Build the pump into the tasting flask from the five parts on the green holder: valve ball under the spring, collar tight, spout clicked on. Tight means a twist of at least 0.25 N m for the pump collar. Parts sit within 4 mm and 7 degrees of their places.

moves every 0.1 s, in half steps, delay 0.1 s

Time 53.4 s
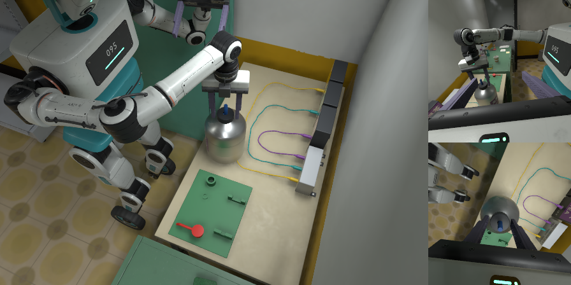C557 R508689397500600500600500501064e451631350 L487647440483531406402500518128e477697516

R500500500502398499500
R500500500502396499500
R500500500500396500500
R500500500500398500500
R500500500500398500500
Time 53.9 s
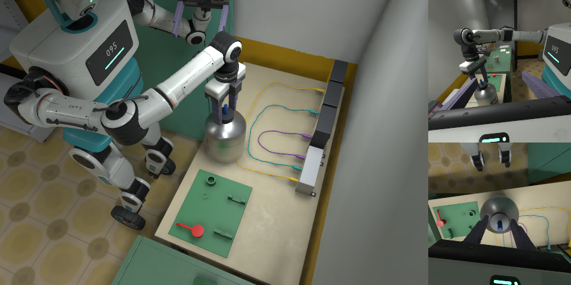C557 R508689398500600500553500585064e451633350 L487647440483531406402500518128e477697516

R500500500500402500500
R500500500500420500500
R500500500500442500500
R500500500500468500500
hold
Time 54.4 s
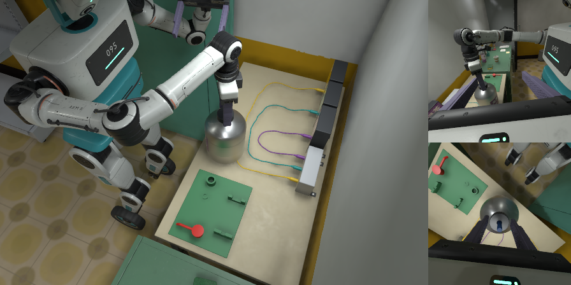C557 R508689397499600500482500598064e452634350 L487647440483531406402500518128e477697516

hold
R500500500500502500460
R500500500500500500460
R500500500500500500460
hold
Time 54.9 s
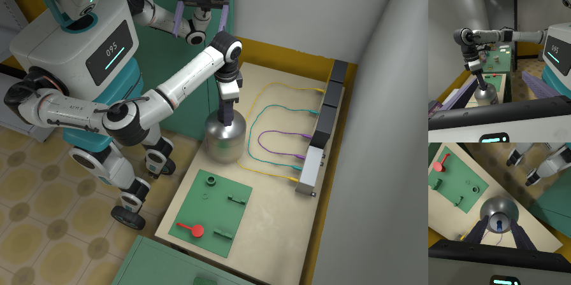C557 R508689397499600500481500598064e452634350 L487647440483531406402500518128e477697516

hold
R500500500500500500490
R500500500500504500490
R500502500500522500490
R500504500500544500500
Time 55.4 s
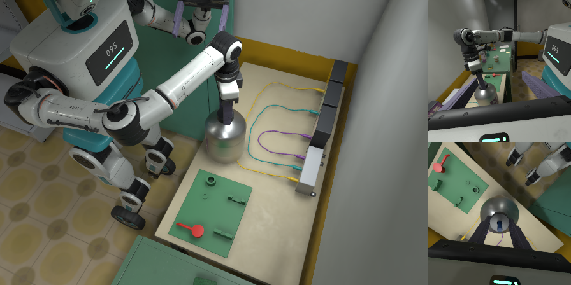C557 R508689397499600500484500599051e452634350 L487647440483531406402500518128e477697516

R500504500500570500500
R500504500500592500500
R500506500500602500500
R500504500498604501500e498490501
R500504500498602501500
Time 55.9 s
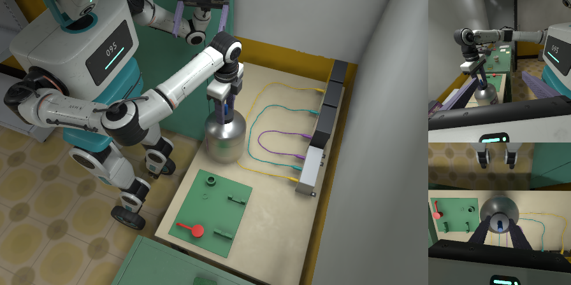C557 R508689397500600500558500581051e451633350 L486647440483531406402500518128e477697516

R500504500498602501500
R500504500498602501500
R500504500498602501500
R500504500498602501500
R500504500498602501500
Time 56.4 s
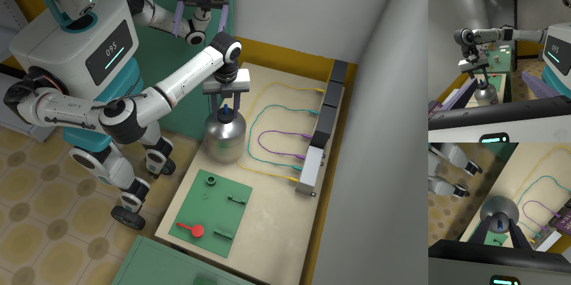C557 R508689397500600500600500497051e451631349 L486647440483531406402500518128e477697516

R499504498500602503500
R497504500500602503500
R497504500500602503500
R497504500500602503500
R498506501500602503500
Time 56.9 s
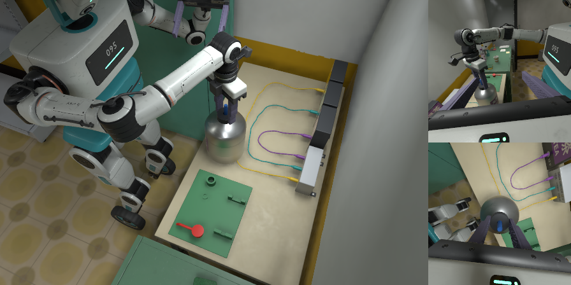C557 R508689397500600500553500415051e451629349 L487647440483531406402500518128e477697516

R498506501500602503500
R498506501500602503500
R498508501501602502500
R498508501501602502500e496486501
R498510501501602502500e497486502
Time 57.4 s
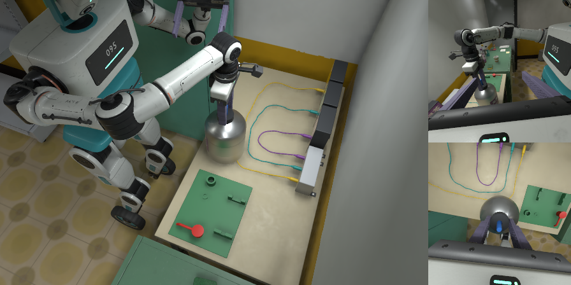C557 R508689397500600500459500409051e450628350 L486647440483531406402500518128e477697516

R498510501501602502500e500498500
R498510501501602502500e500498500
R498512501501602502500
R498512501501598502500
R498512501501582502500
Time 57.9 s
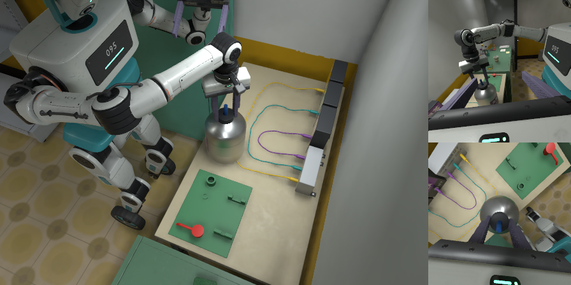C557 R508689397500600500401500483051e450624351 L486647441483531406402500518128e477697516

R500512503501562502500
R500510503500544500500
R500510503500530500500
R500510503501520502500
R500510503501512502500
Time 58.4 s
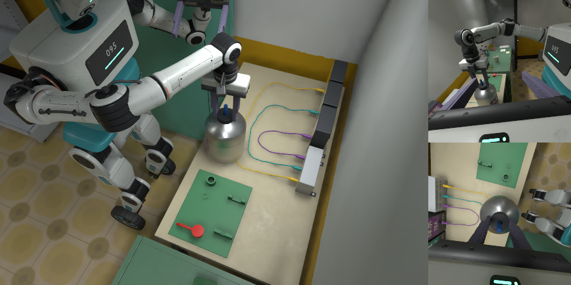C557 R508690397500600500405500531051e449622351 L486647440483531406402500518128e477697516

hold
hold
hold
R497510500500506503500
R497510500500514503500
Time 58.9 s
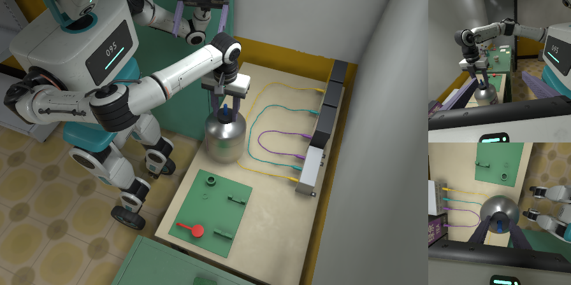C557 R508690397500600500406500535052e449622351 L486647440483531406402500518128e477697516

R497510500500514503500
R497510500500510503500
hold
hold
R497510500500512503500
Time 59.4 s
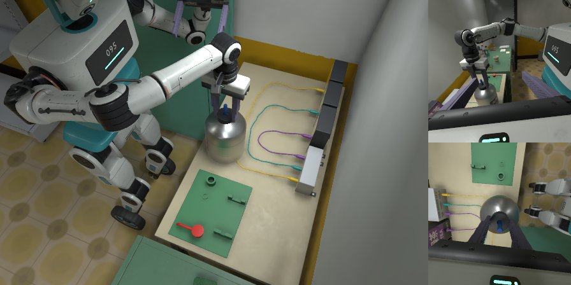C557 R508690397501600500410500544052e449622351 L486647440483531406402500518128e477697516

R497510500500524503500
R497510500500524503500
R497510500500520503500
R497510500501514502500
hold
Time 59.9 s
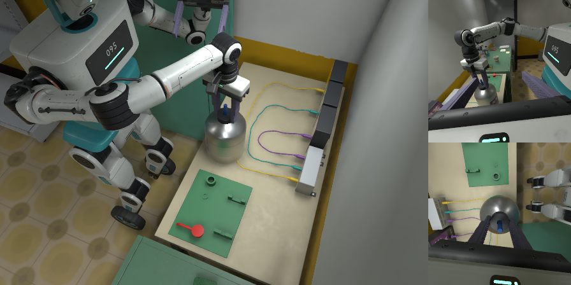C557 R508690397500600500418500557052e449621351 L486647440483531406402500518128e477697516

hold
R497508500500504503512
hold
hold
hold
R500498500
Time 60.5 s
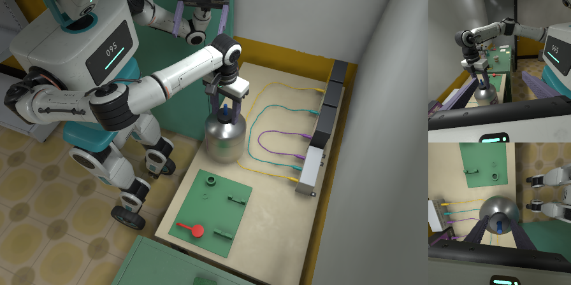C557 R508691397500600500419500559064e449622351 L487647440483531406402500518128e477697516

R500480500
R500458500
R500432500
R499420496497496500496
R491440472493484498500
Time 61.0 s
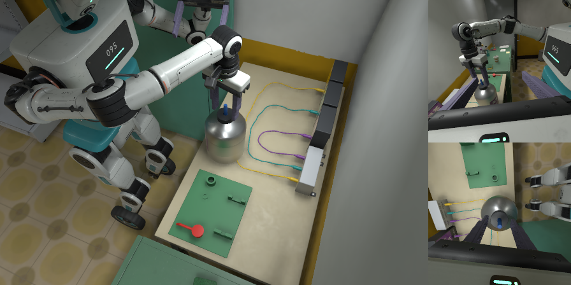C557 R508682397499600500419499559064e448618352 L487647440483531406402500518128e477697516

R481470446490474497500
R477494432490468497500
R473506430488466497500
R474510431488466497500
R475510433488466497500
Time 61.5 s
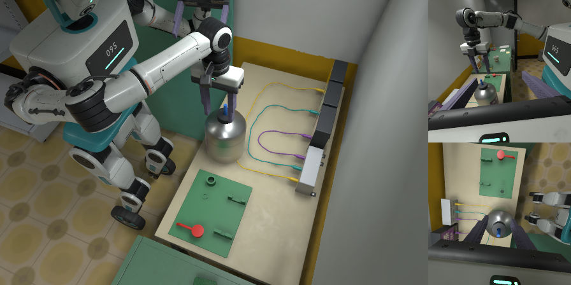C557 R503674383503600492408506538064e441613343 L487647440482531406402500518128e477697516

R477510432488466497500
R478510433488466497500
R478512436488466497500
R476516437488466497500
R477520439488466497500
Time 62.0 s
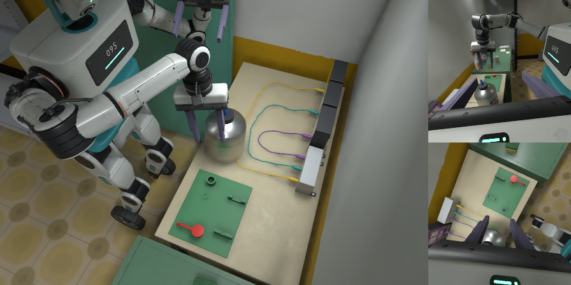C557 R496677365511598483401512504060e431614328 L487647440482531406402500518128e477697516

R480522439488466497500
R481526444488466497500
R482530445488468497500e456514463
R482534448488468497500e454516465
R483538450488466497500e453522463
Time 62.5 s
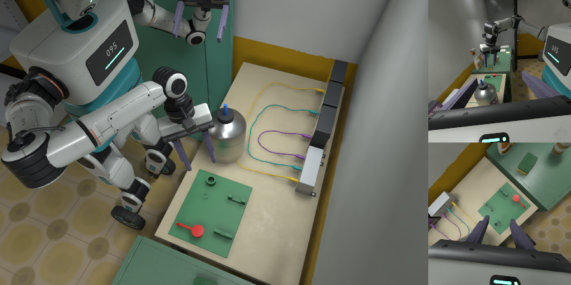C557 R491684348522595476406514470060e418618316 L487647440482531406402500518128e478697516

R483542452488466497500
R485544456488466497500
R487548457488466497500
R486552460488466497500
R488554461489466496500
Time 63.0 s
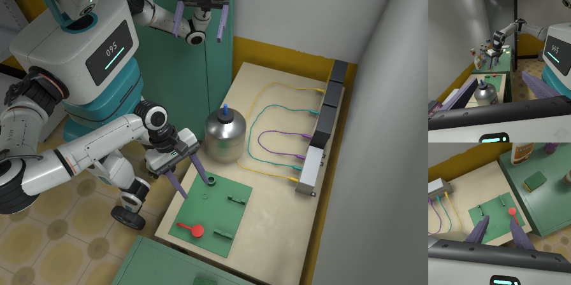C557 R486696335533591474422511439060e405626307 L487647440482531406402500518128e477697516

R489556463489466496500
R487556464488466497500
R488556466488466497500
R488554466489468496500e454528490
R488550469489472496500e455520492
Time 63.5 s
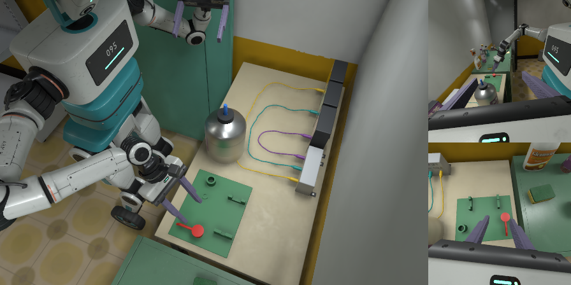C557 R483711325544587477447504416060e391636301 L487647440482531406402500518128e477697516

R493536478492478496500
R494522487496486498500
R497512492
hold
R500500500500500500500
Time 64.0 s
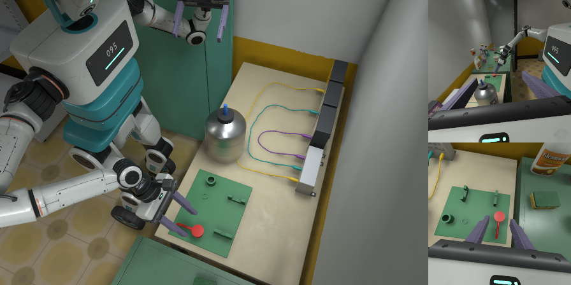C557 R480720320550584480463500407060e384640300 L487647440483531406402500518128e478697516

hold
R502500499
R508512497
R515524496
R521536494
R524542491
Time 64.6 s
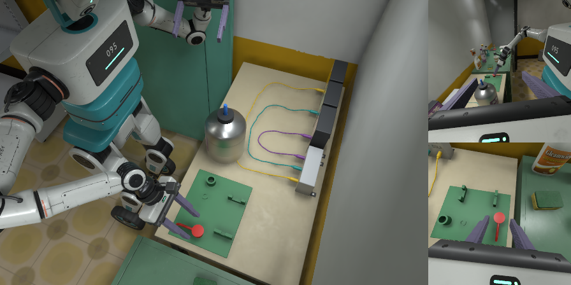C557 R483724319550584480463500407060e386641300 L487647440483531406402500518128e478697516

R521538491
R518530494
R512520496
R508512497
hold
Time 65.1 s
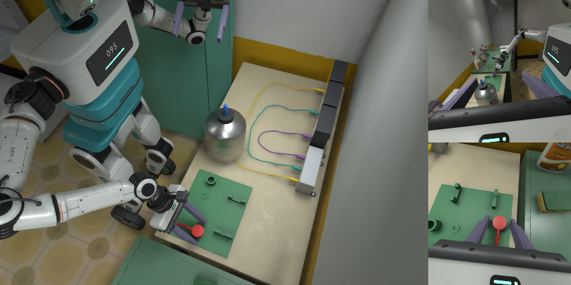C557 R487733317550584480463500407060e393644301 L487647440483531406402500518128e478697516

hold
R500500500500500500460
R500500500500500500460
R500500500500500500460
hold
R500500500500500500461
hold
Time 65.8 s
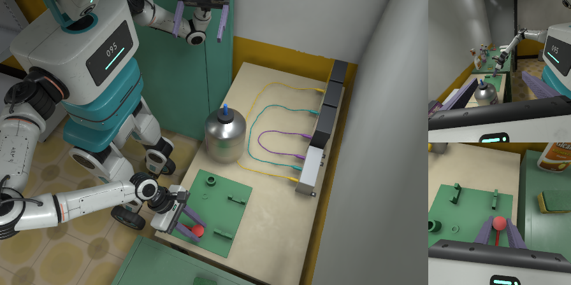C557 R488733317550584480463500407037e393644301 L487647440483531406402500518128e478697516

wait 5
R500482500
R500460503e489480499
R502436516e496470501
R504420528e500468503
R506412536e504466505
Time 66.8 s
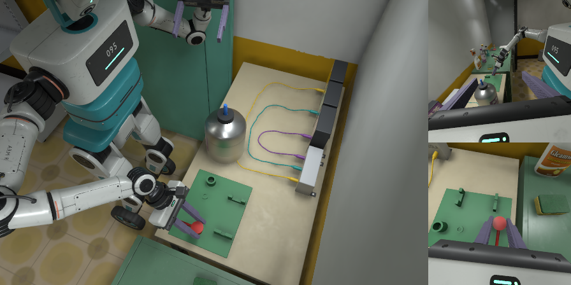C557 R488725319550584480463500407037e392640301 L487647440482531406402500518128e477697516

R505410542e508464507
R506406543e512460509
R506406543
R506410549
R506414553500502500500
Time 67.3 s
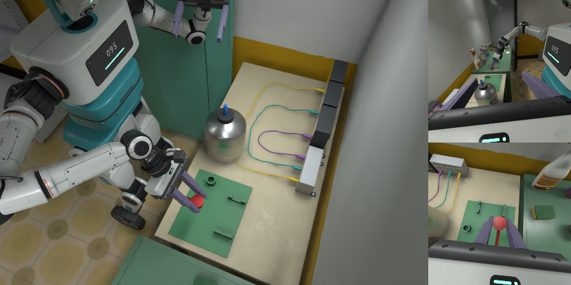C557 R490699330550584480463500407037e394630303 L487647440482531406402500518128e478697516

R510418561
R509426569e541446529
R511436578e548444538
R511444585e555450544
R512456590501502502500e560454550
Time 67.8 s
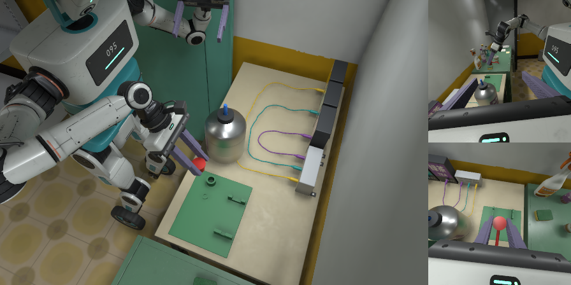C557 R492677348550584479462500408037e404616310 L487647440483531406402500518128e477697516

R513466594e562458556
R512476600e561462561
R514482601e560466567
R514488601e558472574
R512490600
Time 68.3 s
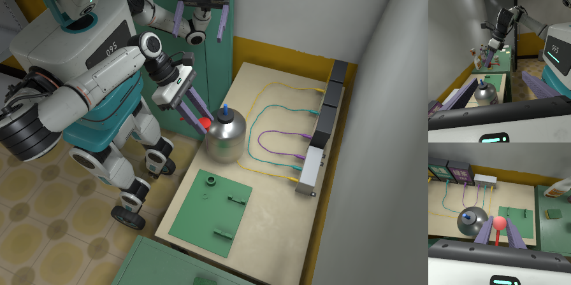C557 R495668375549585479461500408037e422605326 L487647440483531406402500518128e477697516

R511490595502500499500
R510492587
R508494565
R507496541500500500500
R502498519
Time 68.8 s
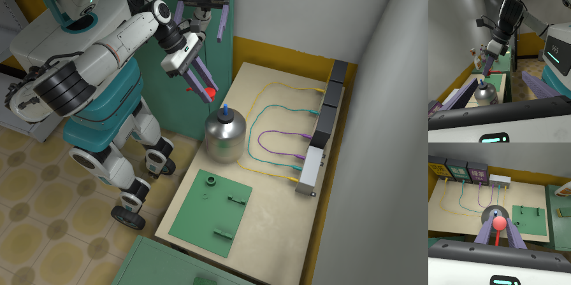C557 R499666399549585479460500408037e434600346 L487647441483531406402500518128e478697516

hold
hold
hold
R515504493
R531508488
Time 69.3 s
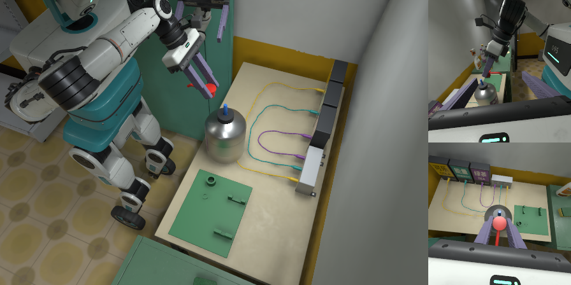C557 R499665402549585479460500408037e435600348 L487647440483531406402500518128e478697516

R545512483
R552516479500500497500
R544516481
R529514488
R515516493
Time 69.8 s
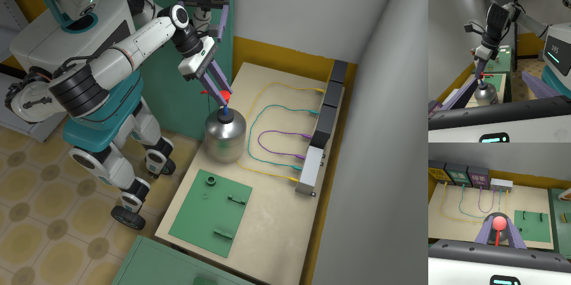C557 R510669397549584479460500408037e438605347 L487647440483531406402500518128e477697516

R506518498
R501518502
R500516500
hold
R500516500
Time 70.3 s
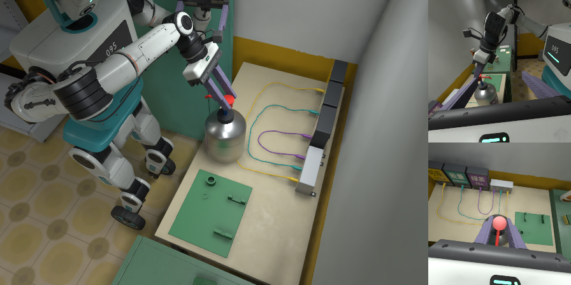C557 R512672396550584479460500408037e439606347 L486647440483531406402500518128e477697516

hold
hold
R500510500
R500504500
R502504499
R504502499
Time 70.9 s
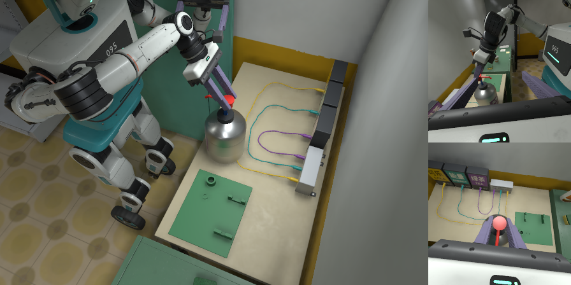C557 R512672396550584479460500408037e439606347 L487647440483531406402500518128e477697516

R501502502
R501504504
R497504505
R495504504
R496504501
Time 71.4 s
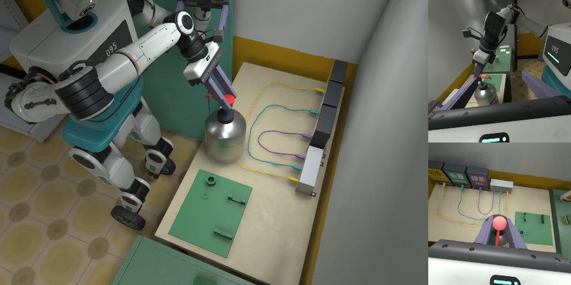C557 R512672396550584478460500408037e440606348 L486647440483531406402500518128e478697516

R494504499
R496504495
hold
R502504496
R505504496
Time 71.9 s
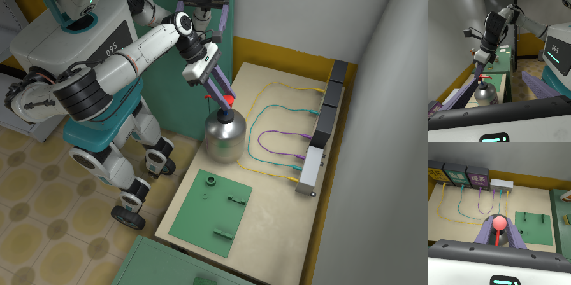C557 R512672396550584479460501408037e439606347 L487647440483531406402500518128e477697516

hold
R503504500
R501504502
R498504501
R497510500e498496501
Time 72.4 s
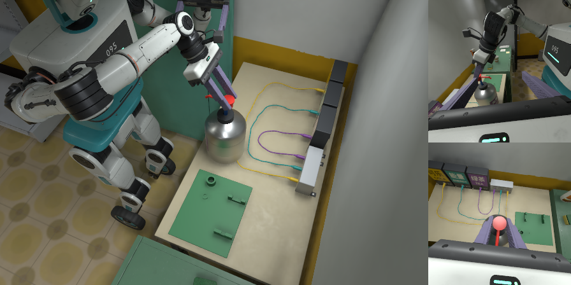C557 R512672396550584479460500408037e440607347 L486647440483531406402500518128e477697516

R498514501
R498516501
hold
hold
R499496498
R492478503
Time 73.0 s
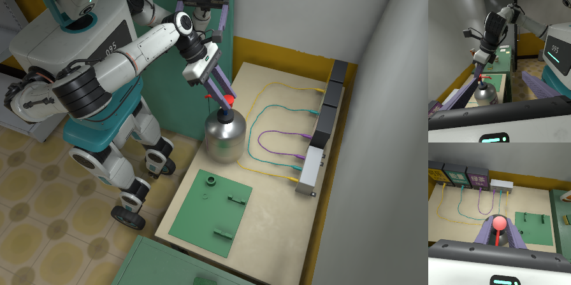C557 R512672396550584478460500408037e439606347 L486647440483531406402500518128e477697516

R467468513
R439474525
R442484523
R460492517
R481498508
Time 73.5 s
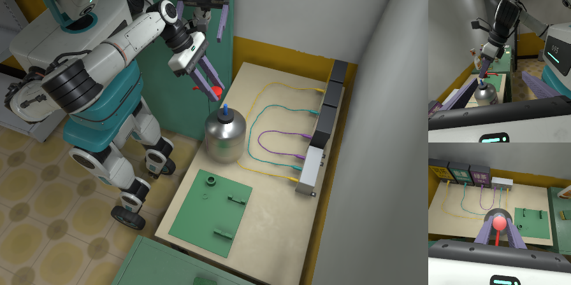C557 R502666400550584479460501408037e436601348 L486647440482531406402500518128e477697516

hold
hold
R512504496
R528506491
R540510483499500498500
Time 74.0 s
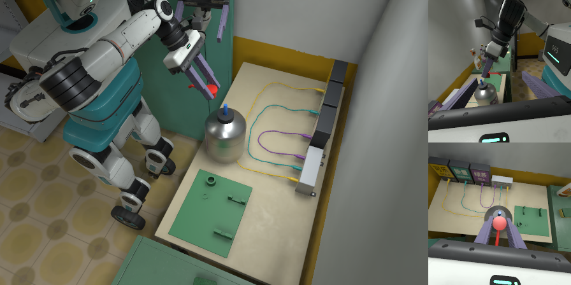C557 R500666401550584479460500408037e436601348 L487647440483531406402500518128e477697516

R545514480
R538514483500500497500
R524516491500500497500
R512516496
R503516498
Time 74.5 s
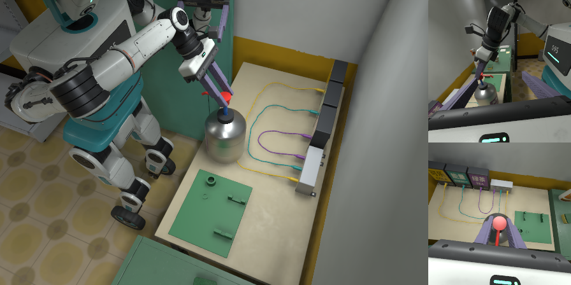C557 R510670397550584478460500408037e438605347 L487647440483531406402500518128e477697516

R500516500
R500516500
hold
R498508501
hold
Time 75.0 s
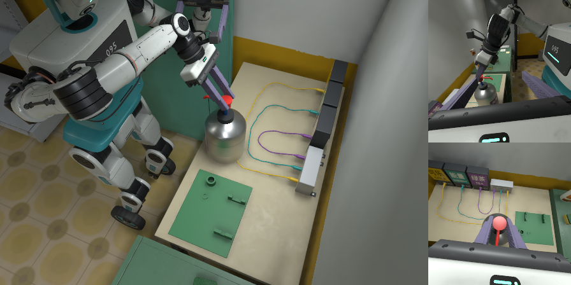C557 R511673397551583478460501408037e439606347 L486647440483531406402500518128e477697516

hold
R502514499
R502522499e501502502
R502526499
R502532499
R503538498
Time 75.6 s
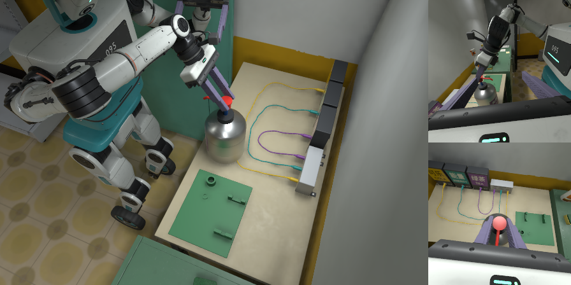C557 R511674397552582478460501408037e439606347 L486647441483531406402500518128e477697516

R505536496
R503536498
hold
hold
R502524499
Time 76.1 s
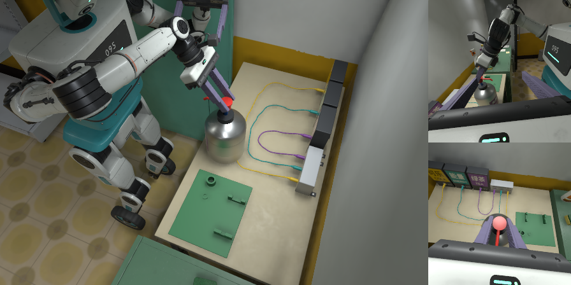C557 R511675397553582478460501408037e440606347 L486647441483531406402500518128e477697516

R499510498
R499498498502498506500
R497488500502498506500
R497486500
hold
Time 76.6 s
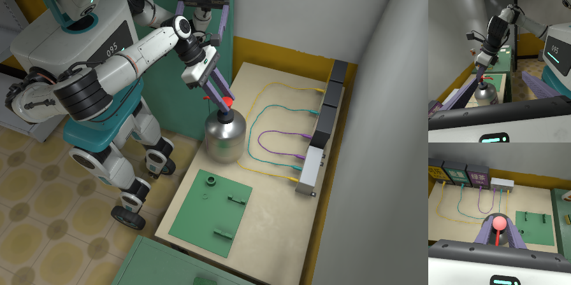C557 R511674396550584479461501408037e439606347 L487647440483531406402500518128e478697516

hold
R500498500
R500502500
R500506500
R500510500500500500523
R500508500
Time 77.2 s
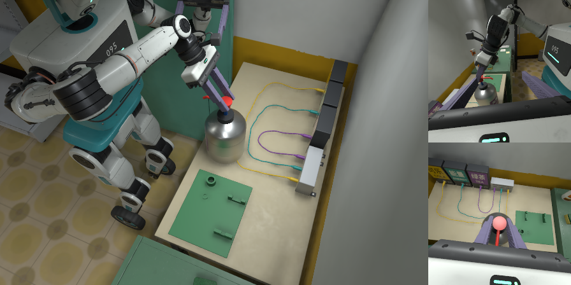C557 R511675397550584479461501408037e439606347 L487647440483531406402500518128e478697516

hold
hold
hold
hold
R498498501
R492488503
